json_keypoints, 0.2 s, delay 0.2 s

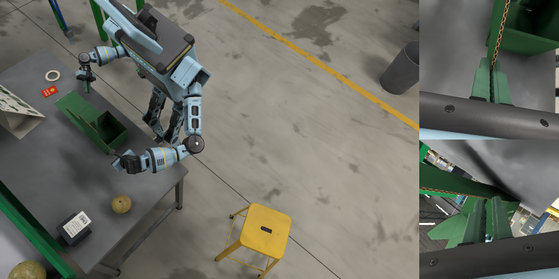R 345 -323 64, 56 75 -34, -69 21 -69, 10. L 534 219 205, 1 -74 -68, -100 -4 3, 2. Base. Camera 772 907 1647, -40 -25 -88, -67 74 9
{"right": {"points": [277.5, -412.7, 104.8, 355.6, -325.6, 73.9, 334.7, -319.4, 53.2]}, "left": {"points": [532.7, 307.0, 286.5, 523.3, 218.3, 205.5, 545.3, 219.2, 204.9]}, "base": [0.0, 0.0, 0.000]}

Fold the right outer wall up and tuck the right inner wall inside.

{"right": {"points": [277.5, -412.8, 104.4, 355.6, -325.8, 73.6, 334.7, -319.6, 52.9]}, "left": {"points": [533.0, 321.7, 275.0, 524.8, 229.1, 198.5, 544.8, 229.9, 198.0]}, "base": [0.1, -0.1, 0.000]}
